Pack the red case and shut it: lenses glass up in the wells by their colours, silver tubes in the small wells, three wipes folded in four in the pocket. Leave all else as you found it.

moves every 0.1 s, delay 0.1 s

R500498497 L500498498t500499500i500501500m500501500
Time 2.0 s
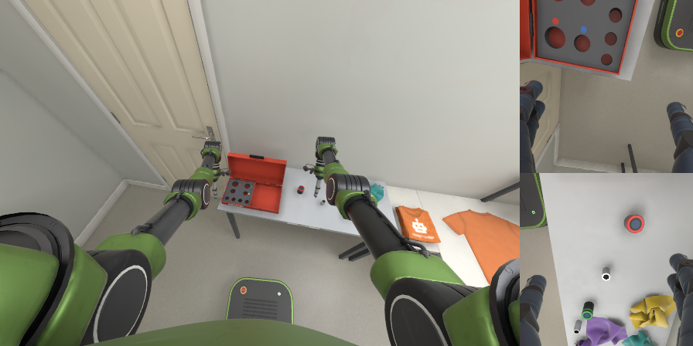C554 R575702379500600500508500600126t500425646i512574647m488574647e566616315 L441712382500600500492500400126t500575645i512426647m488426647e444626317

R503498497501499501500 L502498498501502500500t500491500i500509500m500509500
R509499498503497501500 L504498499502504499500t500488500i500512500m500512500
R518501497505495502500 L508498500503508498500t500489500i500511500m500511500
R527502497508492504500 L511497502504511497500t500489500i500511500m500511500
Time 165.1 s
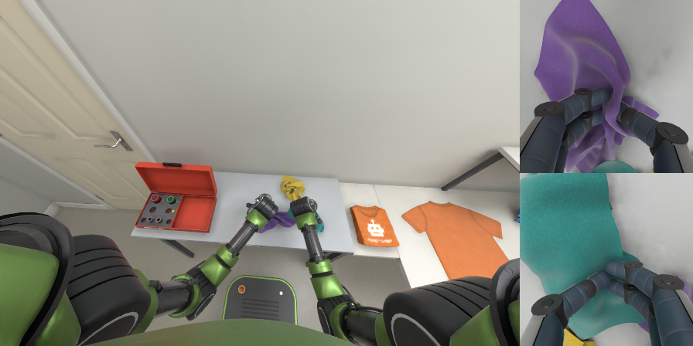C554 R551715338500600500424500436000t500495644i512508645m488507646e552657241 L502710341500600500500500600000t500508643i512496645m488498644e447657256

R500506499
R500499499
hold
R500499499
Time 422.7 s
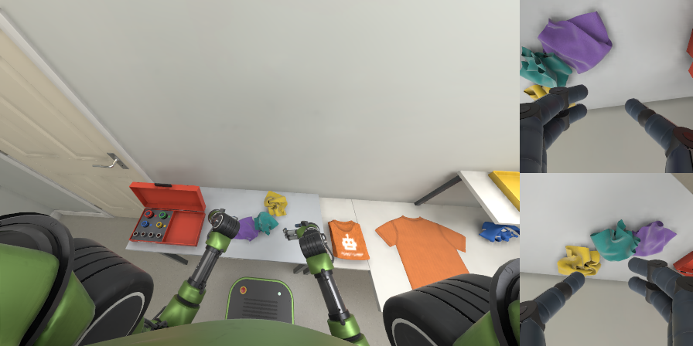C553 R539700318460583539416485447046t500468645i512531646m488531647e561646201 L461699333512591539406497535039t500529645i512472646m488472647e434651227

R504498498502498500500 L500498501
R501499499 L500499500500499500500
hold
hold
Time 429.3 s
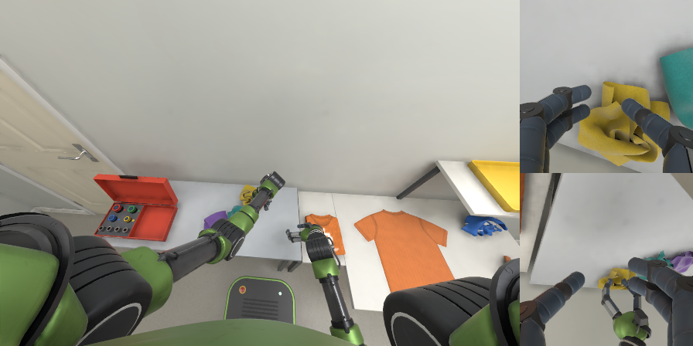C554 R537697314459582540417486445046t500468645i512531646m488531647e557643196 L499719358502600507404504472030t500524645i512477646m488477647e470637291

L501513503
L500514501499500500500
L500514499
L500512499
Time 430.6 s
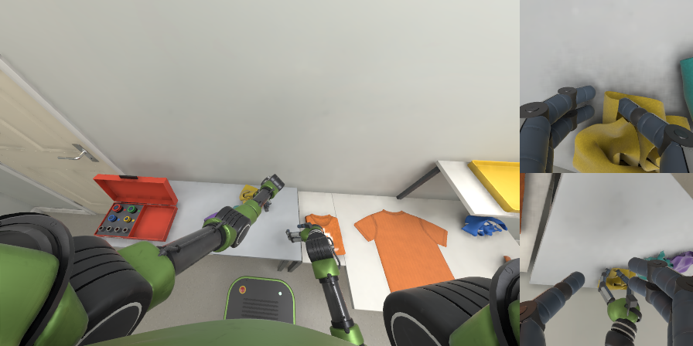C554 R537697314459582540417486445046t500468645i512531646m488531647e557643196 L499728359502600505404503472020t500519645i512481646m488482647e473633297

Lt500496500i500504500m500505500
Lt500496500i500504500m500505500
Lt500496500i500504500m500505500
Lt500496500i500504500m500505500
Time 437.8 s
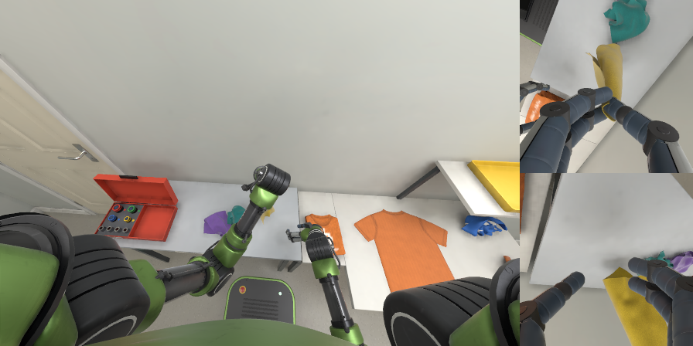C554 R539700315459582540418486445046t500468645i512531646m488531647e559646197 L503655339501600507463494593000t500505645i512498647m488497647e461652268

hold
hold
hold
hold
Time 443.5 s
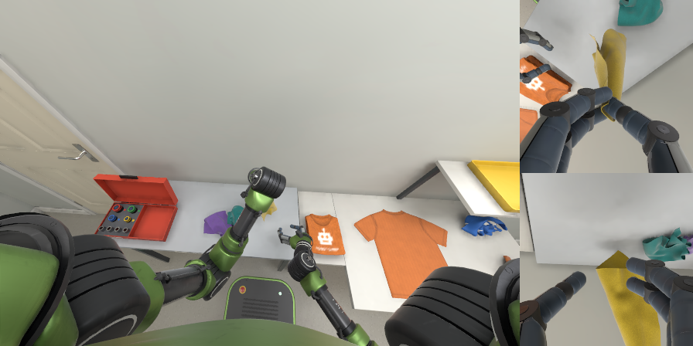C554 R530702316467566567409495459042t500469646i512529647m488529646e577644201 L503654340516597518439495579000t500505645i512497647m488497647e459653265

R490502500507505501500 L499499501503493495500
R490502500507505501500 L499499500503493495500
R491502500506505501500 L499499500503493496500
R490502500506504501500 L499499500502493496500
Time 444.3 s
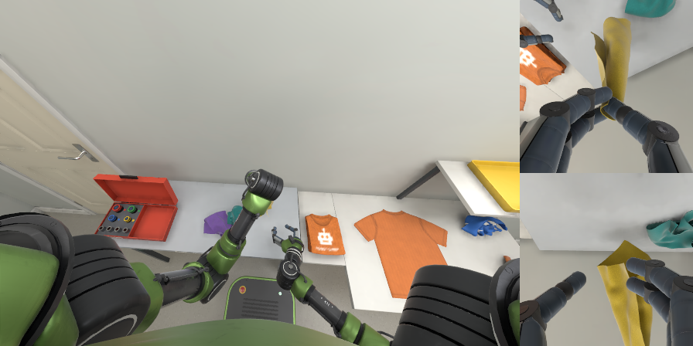C554 R523704317474553581405499470042t500469646i512529647m488529646e582647213 L503653342524593527426499567000t500505645i512497647m488498647e457653263

R490502500507505501500 L499499500503493495500
R490502499506505501500 L499498500502493495500
R490503499506505501500 L499499500502493496500
R490502500507505501500 L499499500502493496500
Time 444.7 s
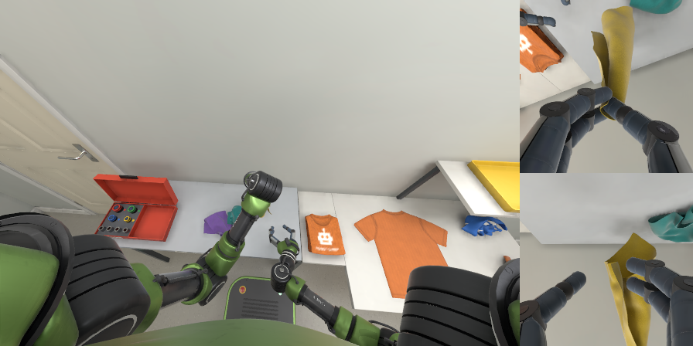C554 R520704318479546586403500476042t500469646i512529647m488529646e581649219 L503653342526591532420502560000t500505645i512497647m488498647e456653262

R491502500507504501500 L499499500502493495500
R490502500507504501500 L499499500503493495500
R491503500506505501500 L499499500503493495500
R490502500507505501500 L499498499503493495500
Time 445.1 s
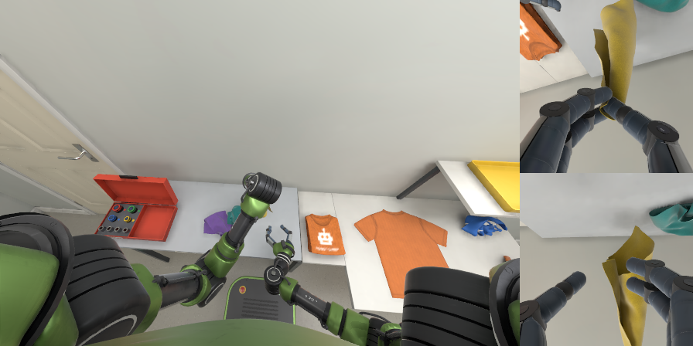C554 R515703317484538591402500482042t500469646i512529647m488529646e576648223 L501650342529588537416505553000t500505645i512497647m488498647e453651261

R491502500506505501500 L499498499502493495500
R490502500507504501500 L499498500502493495500
R491502500506504501500 L500499500502494496500
R492501500505504501500 L500499500502495497500
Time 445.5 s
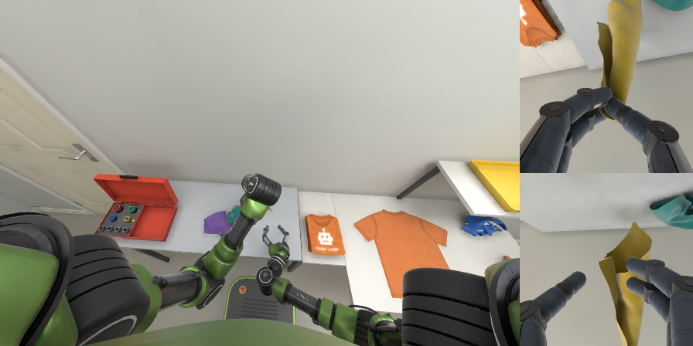C554 R514706318488530595401501487042t500469646i512529647m488529646e573653228 L503652343530585542412509546000t500505645i512497647m488498647e454654260

R494500500504503501500 L500499499502496498500
R496501499 L500499499501497498500
R498500499501501500500
R499500499
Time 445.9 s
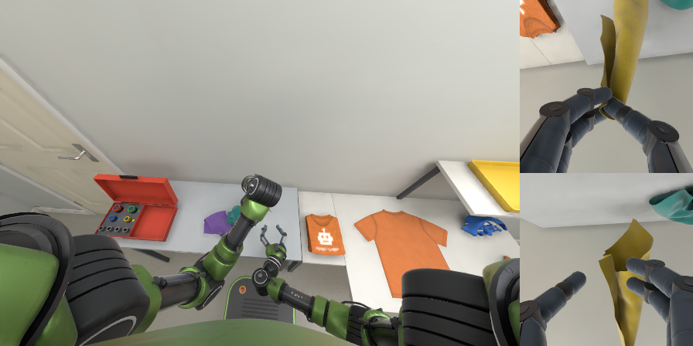C554 R511704318491526596400500490042t500469646i512529647m488529646e568651229 L501650343531584544410510543000t500505645i512497647m488498647e452651259

hold
hold
hold
hold
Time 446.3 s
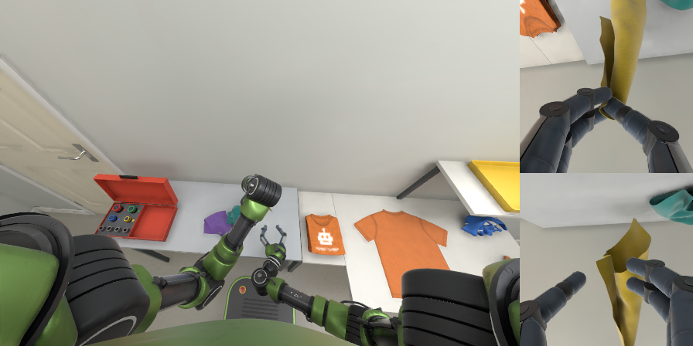C554 R511704318491526596400500491042t500469646i512529647m488529646e568651229 L501650343531584544410511543000t500505645i512497647m488498647e452651259

hold
hold
hold
hold
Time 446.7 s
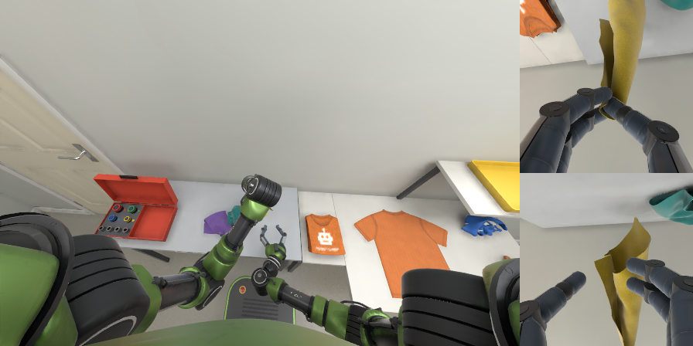C554 R513706319491526596400500491042t500469646i512529647m488529646e570654230 L503652344531584544410511542000t500505645i512497647m488498647e454654260

hold
hold
hold
hold
hold
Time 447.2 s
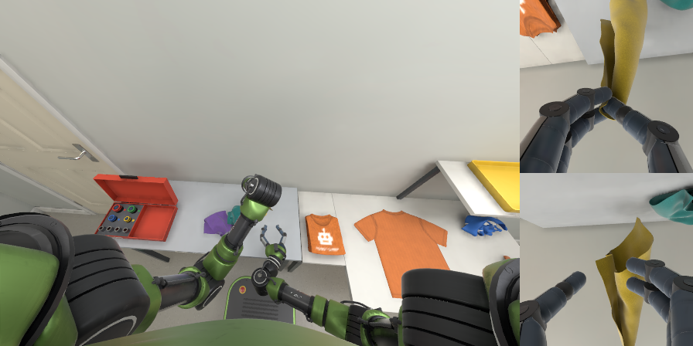C554 R511704318491526596400500491042t500469646i512529647m488529646e568651229 L501650343531584544410510543000t500505645i512497647m488498647e452651259

hold
hold
hold
hold
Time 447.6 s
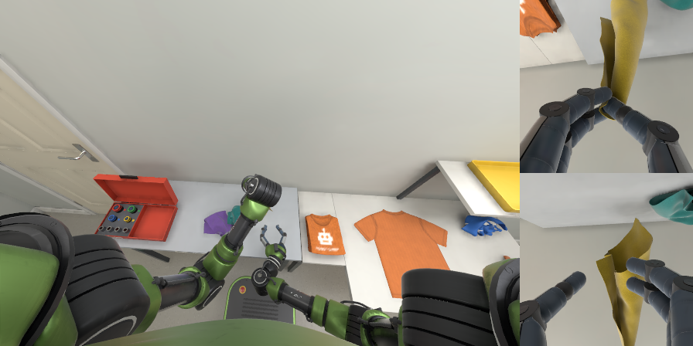C554 R511704318491526596400500491042t500469646i512529647m488529646e568651229 L501650343531584544410510543000t500505645i512497647m488498647e452651259

hold
hold
hold
hold
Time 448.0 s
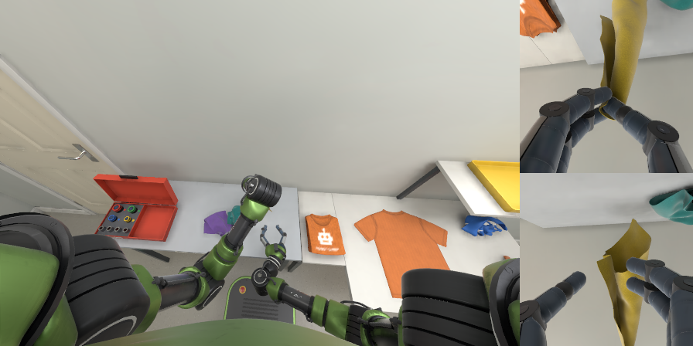C554 R513706319491526596400500491042t500469646i512529647m488529646e570654230 L503652344531584544410510542000t500505645i512497647m488498647e454654260

hold
R501499501501499500500t500505500i500494500m500495500
R502499504501497500500
R503498508500494500500t500505500i500494500
R504497511500492500500t500504499i500497499
R506497513500491500500t500512496i500491497m500492498
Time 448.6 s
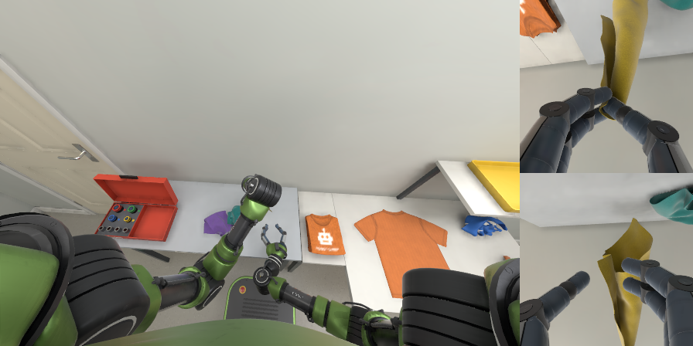C554 R511703320487526596401500486032t500475646i512523647m488524646e570650227 L501650343531584544410511543000t500505645i512497647m488498647e452651259

R507497514500490500500t500503499i500497499m500498500
R506497515500490500500t500507498i500494499m500494499
R506497515500490500500t500495502i500504501m500503501
R506497516501489500500i500504501
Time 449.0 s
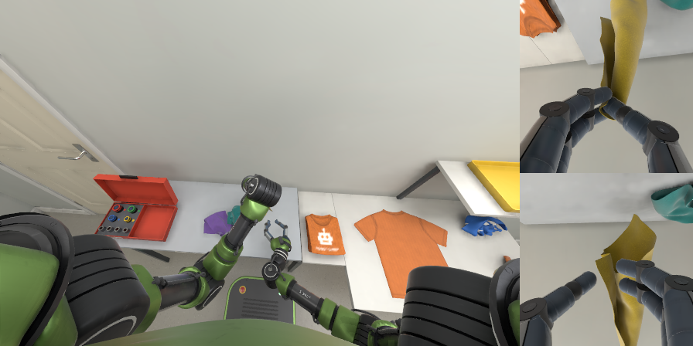C554 R514703326475527593403500474019t500482643i512518645m488519646e571649221 L501650343531584544410510543000t500505645i512497647m488498647e452651259

R507497515501489500500m500503501
R506497513500490500500i500502501
R505497511500492500500
R504498509500494500500
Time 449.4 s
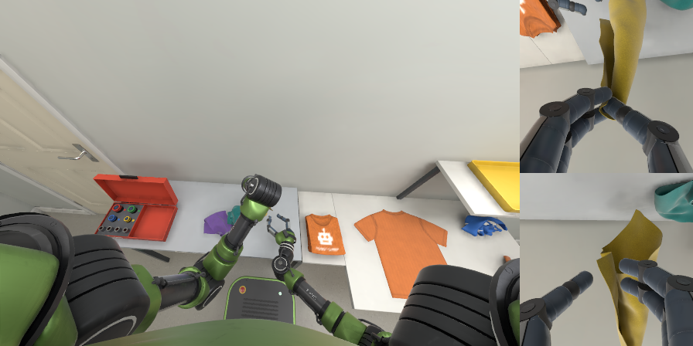C554 R516702331463526589408500462028t500477645i512522646m488522647e569648216 L501650343531584544410510543000t500505645i512497647m488498647e452651259

R503499506500496500500
hold
hold
hold
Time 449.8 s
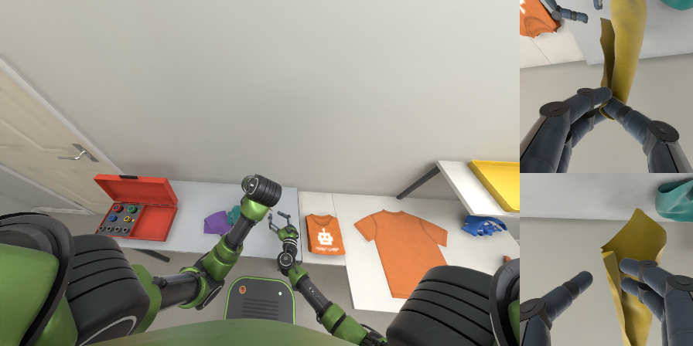C554 R518704334459526587410500457029t500477645i512522647m488522647e570651215 L503652344531584544410510542000t500505645i512497647m488498647e454654260

hold
hold
hold
hold
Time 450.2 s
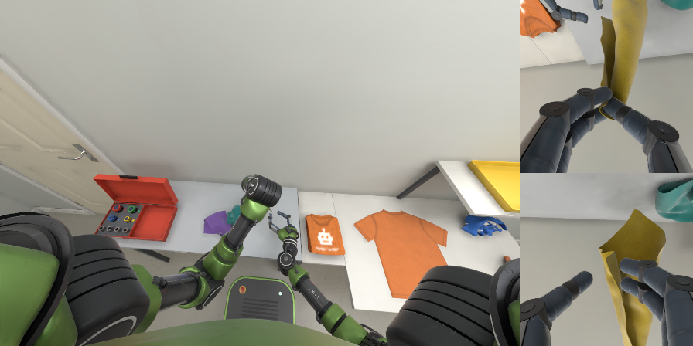C554 R518704334459526587410500457029t500477645i512522647m488522647e570651215 L503652344531584544410510542000t500505645i512497647m488498647e454654260

hold
hold
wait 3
R498500502
R497500505
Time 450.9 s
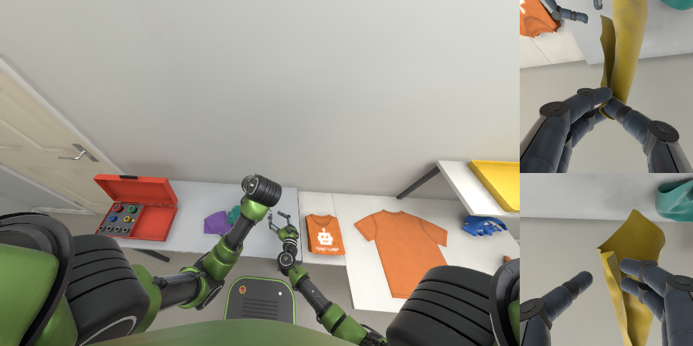C554 R518704334459526587410500457029t500477645i512522647m488522647e570651215 L503652344531584544410510542000t500505645i512497647m488498647e454654260

R495501508
R494501510
R493502511
R493502512
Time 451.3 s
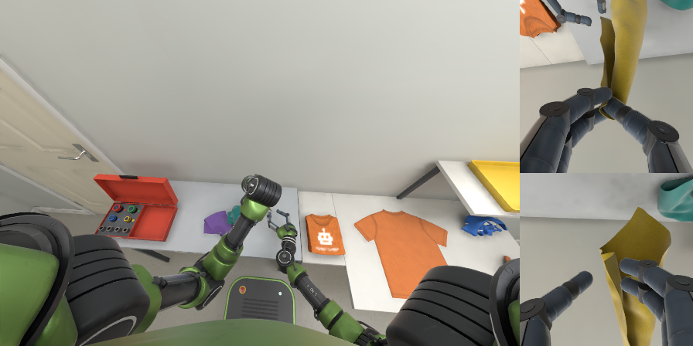C554 R517705338459526587410500457029t500477645i512522647m488522647e567652218 L503652344531584544410510542000t500505645i512497647m488498647e454654260

R493502512
R493501511
R494501509
R495501507
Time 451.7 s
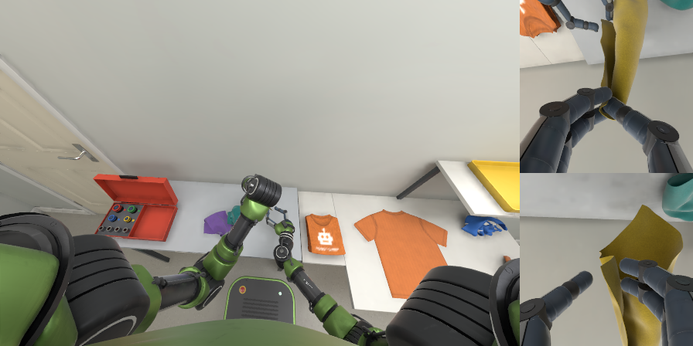C554 R513703341459526587409500458029t500477645i512522647m488522647e563650220 L501650343531584544410510543000t500505645i512497647m488498647e452651259

hold
hold
hold
hold
